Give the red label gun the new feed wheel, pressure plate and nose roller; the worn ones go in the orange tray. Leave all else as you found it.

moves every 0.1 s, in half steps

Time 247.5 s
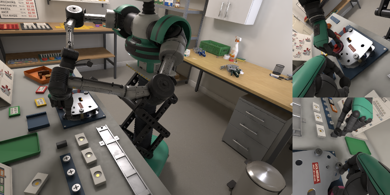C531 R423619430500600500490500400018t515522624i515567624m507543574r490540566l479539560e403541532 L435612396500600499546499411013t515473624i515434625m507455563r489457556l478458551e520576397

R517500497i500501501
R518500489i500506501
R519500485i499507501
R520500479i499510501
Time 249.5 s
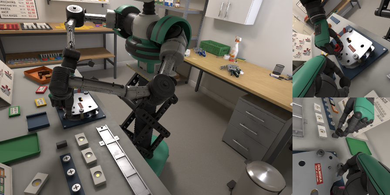C531 R425619429500600500490500400016t515522624i516564624m507543574r490540566l479539560e403540531 L435612396500600499546499411013t515473624i515434625m507455563r489457556l478458551e520576397

R519500485i499507502
R520500479i499509502
R516500474i499512502
R510502473i499515502
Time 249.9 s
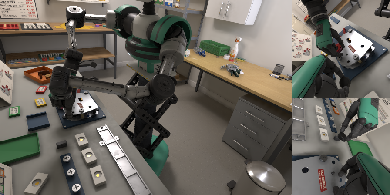C531 R428619427500600500490500400015t515523624i516561623m507543574r490540566l479539560e404541527 L435612396500600499546499411013t515473624i515434625m507455563r489457556l478458551e520576397

R502502476i498517503
R492502485i498514502
R490500496i499502500
R487498506i500495499
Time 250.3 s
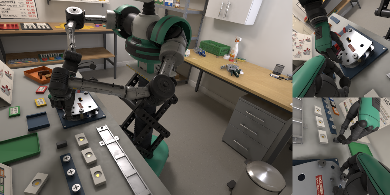C531 R428619423500600500490500400023t515523624i514579626m506543574r490540566l479539560e405542525 L435612395500600499546499411013t515473624i515434625m507455563r489457556l478458551e520576397

R486498512i501493499
R489498508
Ri500493499
Ri500491499
